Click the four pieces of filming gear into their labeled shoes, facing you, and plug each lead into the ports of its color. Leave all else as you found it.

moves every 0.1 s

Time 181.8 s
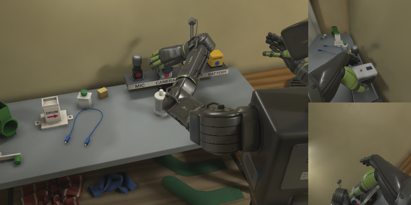C538 R604661541407483533535490593096t515488623i521606624m504606625r487607622l472604602e668718448 L512694572479574565597504526082t515502624i521405626m504405626r488404622l472404606e520679478

L503470475501504499500
L501479462502507499500
L500491453503510499500
L500498448504512499500e462524463
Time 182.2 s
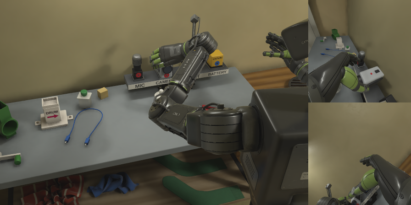C538 R604661541407482533535490593096t515488623i521606624m504606625r487607622l472604602e668718448 L513685557487572569599502516082t515502624i521405626m504405626r488404622l472404606e509686470

L500499447504512499500e463519461
L501499447503513499500
L501499448503513499500
L501500449504512499500
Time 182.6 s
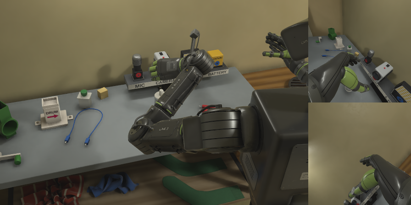C538 R604661541407483533535490593096t515488623i521606624m504606625r487607622l472604602e668718448 L514685535502568574600501497082t515502624i521405626m504405626r488404622l472404606e494693452

L501500451503511499500e470504455
L501499460503510499500e474497461
L501499471502507499500
L501500485501504500500
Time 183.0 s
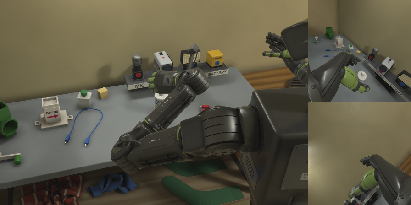C538 R604661541407483533535490593096t515488623i521606624m504606625r487607622l472604602e668718448 L514685518513564576599500483082t515502624i521405626m504405626r488404622l472404606e483694435

L501499495
hold
hold
hold
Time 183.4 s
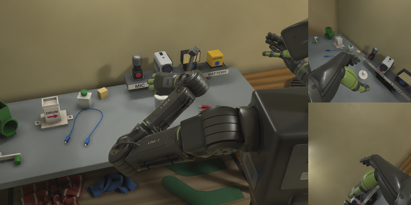C538 R604661541407483533535490593096t515488623i521606624m504606625r487607622l472604602e668718448 L514685517514564576598500482082t515502624i521405626m504405626r488404622l472404606e483693434

Ri499500500m500493500r500499500
Ri497500500m500467494r500480501l501492504
Ri495500500m501445473r501448487l503463506
Rm502451457r502438457l507439486
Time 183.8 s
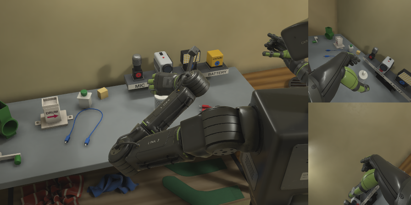C538 R604661541407483533535490593084t515488623i518605624m504569616r488579621l473590608e668718448 L514685517514564576598500482082t515502624i521405626m504405626r488404622l472404606e483693434

Ri497500500m502474462r502461448l506448460
Rm501493480r502488463l504476456
Rm500498493r501499488l500497472
Rm500500495r500500498l500500492 L501499499
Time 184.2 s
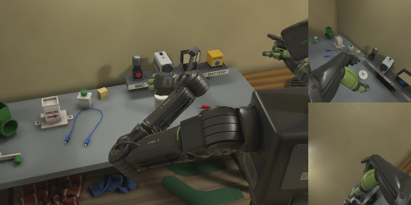C538 R604661541407483533535490593071t515488623i515605624m506543578r490540569l479539562e668718448 L514685517514564576598500482082t515502624i521405626m504405626r488404622l472404606e483693434

Rm500500496r500500498l501500498
Rr500501497l500500498 B500505501
Rr500500498l500500498 B500512504
Rr500500499l500500499 B500522507
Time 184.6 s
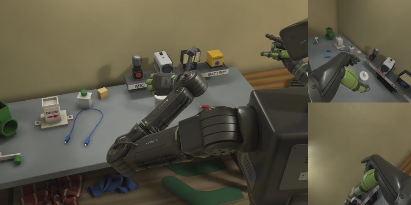C538 R601661541407482533535490593071t515488623i515605624m506544575r490540567l479538560e666718448 L511685516513564576599500483082t515502624i521405626m504405626r488404622l472404606e480693433

Rr500500499l500501499 B499530509
B499539511
B499545513
B498552515
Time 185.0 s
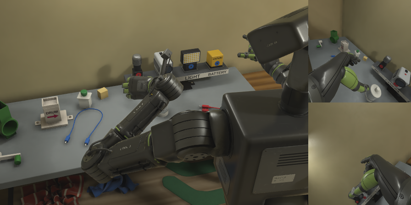C538 R577661539406482529531490594071t515488623i515605624m506544575r490540566l478539559e648718448 L489685511510564576599500487082t515502624i521405626m504405626r488404622l472404606e464693428

B498556516
B498559517
B498562518
B498564519
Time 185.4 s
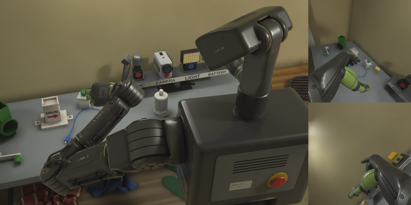C538 R545661534405482524526490596071t515488623i515605624m506544575r490540566l478539559e621718447 L458685502506564576600500492082t515502624i521405626m504405626r488404622l472404606e438693417

B498563519
B498561518
B498558517
B499554516
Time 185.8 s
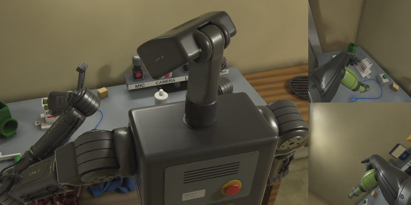C538 R515661528404483520522490597071t515488623i515605624m506544575r490540566l478539559e592718445 L430685492503564577600500496082t515502624i521405626m504405626r488404622l472404606e411693405

B499549515
B499543513
B499536510
B499527508
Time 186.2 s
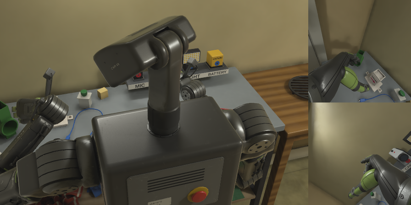C538 R489661522403483516518490598071t515488623i515605624m506544575r490540566l478539559e572718443 L406685482500564577600500501082t515502624i521405626m504405626r488404622l472404606e392693396

B499519506
B500510503
hold
hold
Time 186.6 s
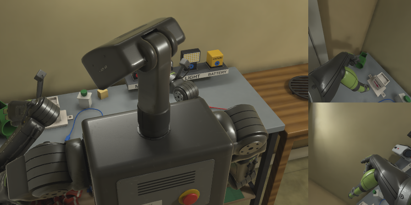C538 R485661521403482515517490598071t515488623i515605624m506544575r490540566l478539559e566717442 L402685480499564577600500501082t515502624i521405626m504405626r488404622l472404606e387694393

hold
hold
hold
hold
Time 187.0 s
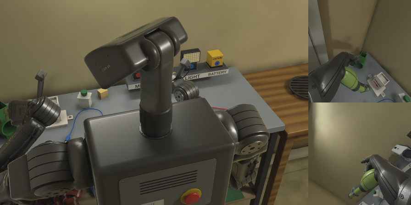C538 R485661521403483515517490598071t515488623i515605624m506544575r490540566l478539559e566718442 L402685480499564577600500501082t515502624i521405626m504405626r488404622l472404606e387693393

hold
hold
hold
hold
R511507502499500496500t500511501i500484501
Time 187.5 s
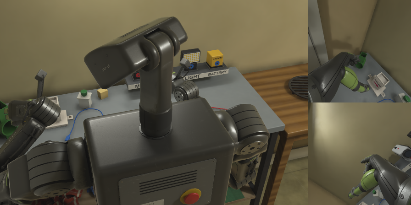C538 R485661521403483515517490598071t515488623i515605624m506544575r490540566l478539559e566718442 L402685480499564577600500501082t515502624i521405626m504405626r488404622l472404606e387693393

R523516505498500491500
R533524507497501487500t500514500i500487500
R539529509496501484500t500512500i500487500
R541531510496501483500t500514500i500486500
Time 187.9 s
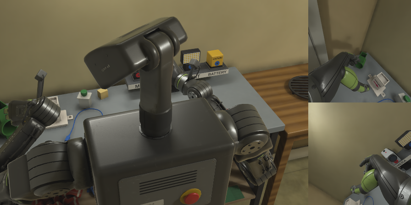C538 R497671524401501516516491598045t515504624i515585625m506544575r490540566l478539559e584712442 L402685480499564577600500501082t515502624i521405626m504405626r488404622l472404606e387693393

R541531511496501482500t500514500i500487500
R540531511496500482500t500512500i500495500
R540531510496500482500t500500501i500499500
R541532510496501483500t500507499i501489498m500500499r500500499e539462499
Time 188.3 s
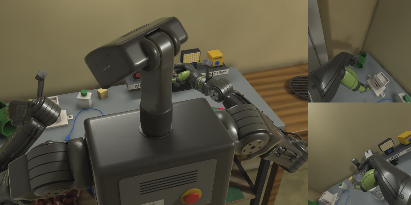C538 R515686529405527516515493599026t515517625i515574625m506543574r490540566l478539559e605697442 L402685480499564577600500501082t515502624i521405626m504405626r488404622l472404606e387693393

R540532510497501483500t500503500i500498500m501500500r499500500
R540531510497501482500i500499500m501500500r500500501
R540531511496501482500t501516497i501487497m500500498r500500499l501500499
R539531511496501482500t500501500i500502500m499500500r501500500l501500500
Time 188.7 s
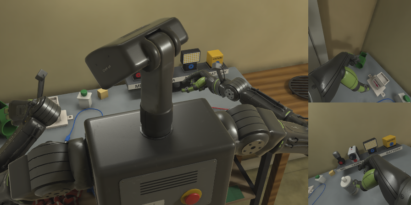C538 R533701534416552516515494599016t515524624i516567624m507543573r490540566l479539559e617683442 L402685480499564577600500501082t515502624i521405626m504405626r488404622l472404606e387694393

R538531511496501482500
R538531510496501483500i499509502r500500501l500500501
R536529510496501484500
R530524508497500486500
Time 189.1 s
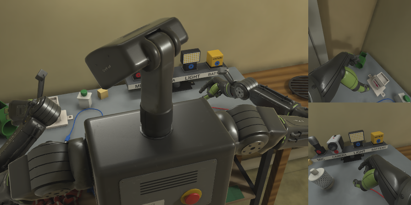C538 R550715539432572513515496599021t515522624i515572625m506543574r490540566l479539559e619676444 L402685480499564577600500501082t515502624i521405626m504405626r488404622l472404606e387694393

R522517506498500489500
R512509502
R504502500500501498500
hold
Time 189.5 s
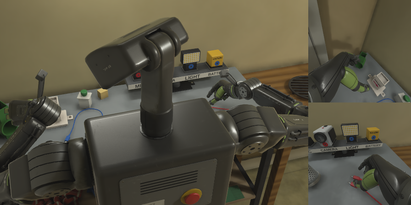C538 R557721541439578512515497599021t515522624i515573626m506543574r490540566l479539560e619676444 L402685480499564577600500501082t515502624i521405626m504405626r488404622l472404606e387694393

hold
hold
hold
R499498499
R498497498
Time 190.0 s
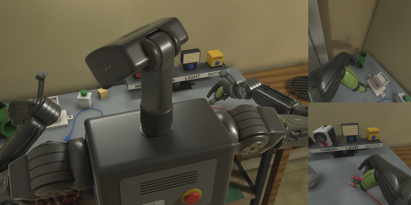C538 R556721541439579512515497599021t515522624i515573625m506543574r490540566l479539560e619676444 L402685480499564577600500501082t515502624i521405626m504405626r488404622l472404606e387694393

hold
hold
hold
R500505502t500506500i500495500
R499512504501500499500
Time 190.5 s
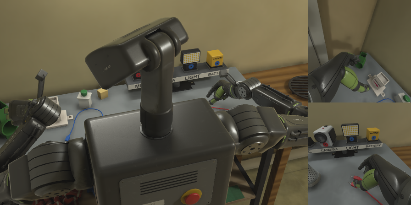C538 R556721541439579512515497599019t515523624i515572626m506543574r490540566l479539560e619677444 L402685480499564577600500501082t515502624i521405626m504405626r488404622l472404606e387694393

R498515503t500505500i500495500
R499514501501500500500t500504500i500495500
R500512499t501509498i501490498m500500499r500500499l500500499
R500509498t500502500i500497500m500500501l500499500
